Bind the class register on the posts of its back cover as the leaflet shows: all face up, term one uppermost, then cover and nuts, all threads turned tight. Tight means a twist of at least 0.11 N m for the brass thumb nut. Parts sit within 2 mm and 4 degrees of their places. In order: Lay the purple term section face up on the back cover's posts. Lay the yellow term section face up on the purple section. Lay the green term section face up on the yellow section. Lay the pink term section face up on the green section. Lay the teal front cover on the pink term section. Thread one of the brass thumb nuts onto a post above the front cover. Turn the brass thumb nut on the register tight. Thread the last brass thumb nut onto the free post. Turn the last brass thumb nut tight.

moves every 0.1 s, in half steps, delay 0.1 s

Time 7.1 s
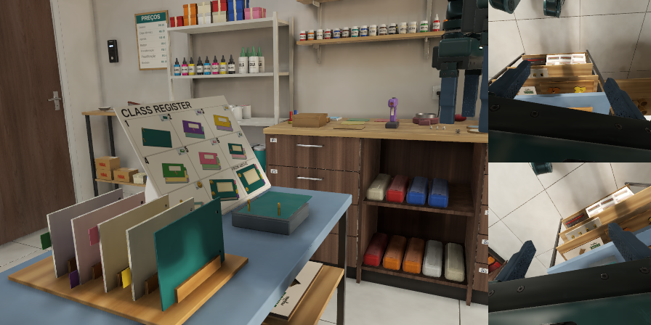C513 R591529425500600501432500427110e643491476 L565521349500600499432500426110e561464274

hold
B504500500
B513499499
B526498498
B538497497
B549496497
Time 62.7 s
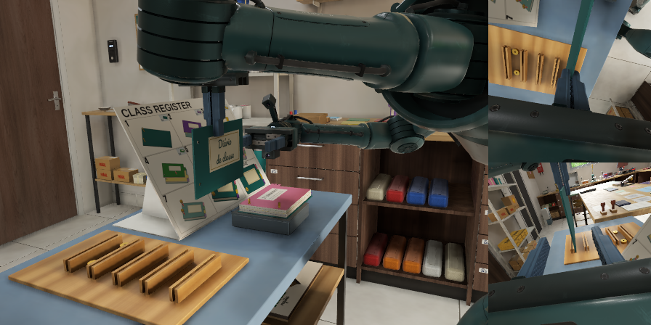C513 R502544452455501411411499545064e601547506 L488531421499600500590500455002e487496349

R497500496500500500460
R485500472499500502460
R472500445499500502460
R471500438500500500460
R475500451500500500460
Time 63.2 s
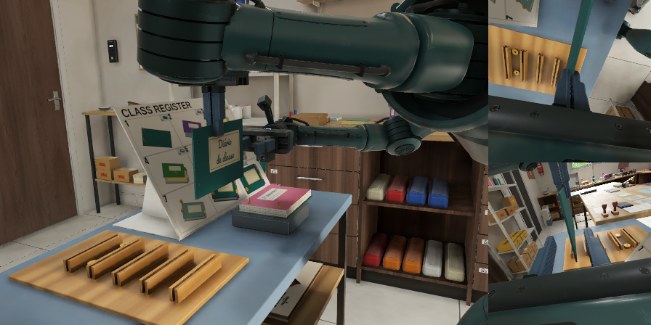C513 R498544443455500410410499545034e596547501 L488532421499600500589500455002e487496349

R487500473500500500466
hold
hold
hold
L500500500500500500536
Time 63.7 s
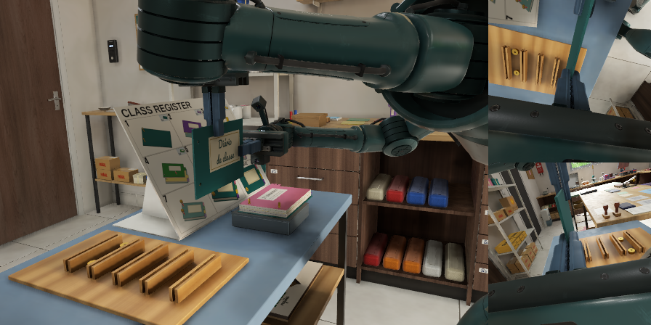C513 R496544439455500411411499545002e594547499 L488531421500600500589500455002e487496349

hold
hold
hold
R500500500
hold
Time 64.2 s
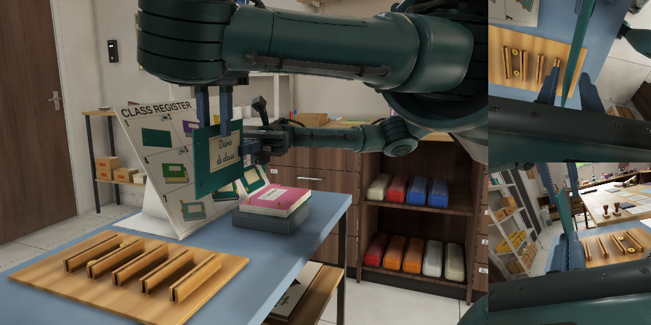C513 R496544439455500410410499545002e594547499 L488531421500600500589500455038e487496349

R503502504498500499500 L496498495
R515510528496500494500 L476494476500490500500
R530522556493500483500 L452494457500474500500
R543528574480502456500 L428528461500446500500
R550532577467502429500 L407570475500422500500
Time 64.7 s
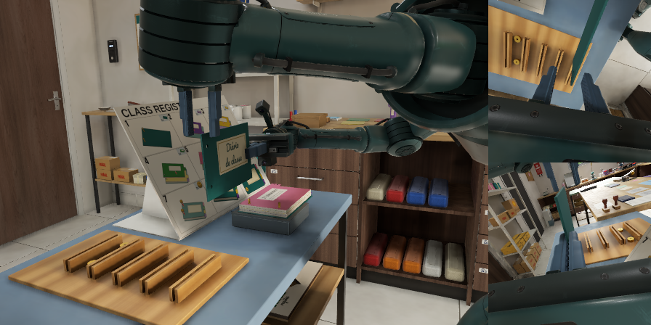C513 R502548450455501411412518545002e601548505 L478533415500600500597500476038e489498343

R551536580461502417500 L399590482500412500500
R552534578461502415500 L399592482499410502500
R555532577460504412500 L399590482499410502500
R556532576460504412500e548470543 L399590482499410502500e490514524
R554536575462502413500 L399590482501410503500
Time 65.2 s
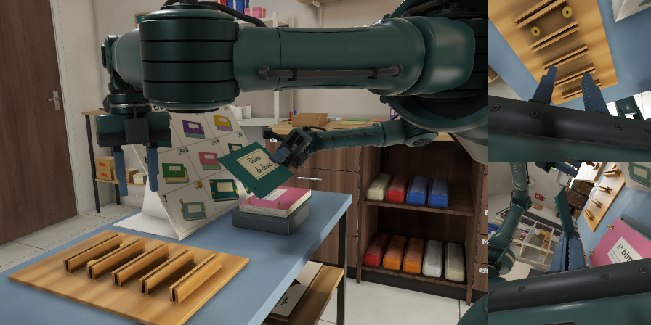C513 R517557471453506412461588526002e617543518 L450557410501600499582499557038e488504346

R547540571464502421500 L404588485501414503500
R532546548475502447500 L432582488499438502500
R515548523487502473500 L461568493499464502500
R506530505495500488500 L483540498501484503500
R502510501 L495514502
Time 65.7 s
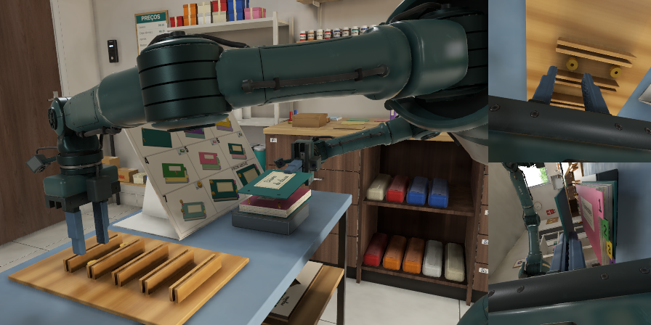C513 R525568482455508411504600507002e620542520 L434576407501600500545500589038e486509354

hold
hold
hold
hold
R498504499 L501506503
R497510501502500501500 L501514507
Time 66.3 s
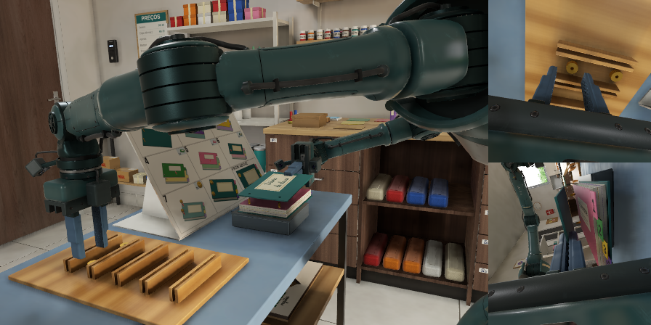C513 R525568482455508411504600508002e620542520 L434577407500600500545500589038e486510354

R497512501 L499516506
R500510500 L498514504
R502506501 L499514502
R501502503 L502514501
R501502503 L502514501
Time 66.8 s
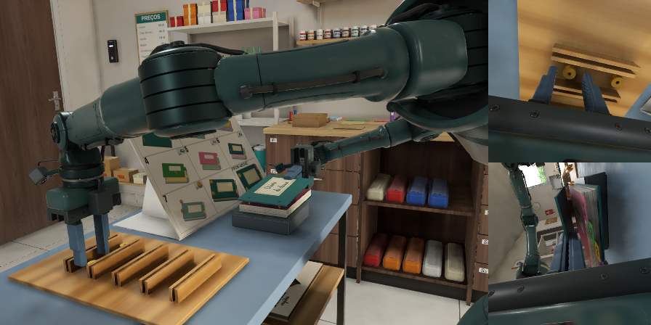C513 R525571483455509411503600508002e619542519 L434581408500600500545500589038e485511356

R501502503 L500512500
R500502500504500497500 L498510499
R499502497506500496500 L500510500
R499500497505500498500
hold
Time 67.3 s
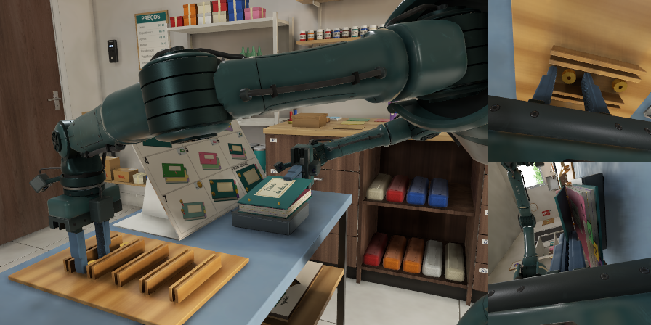C513 R525571483455513411505599512002e620541520 L434584409500600500545500589038e485512356

hold
R499498502500500500512 L500500500500500500474
hold
R500500500
hold
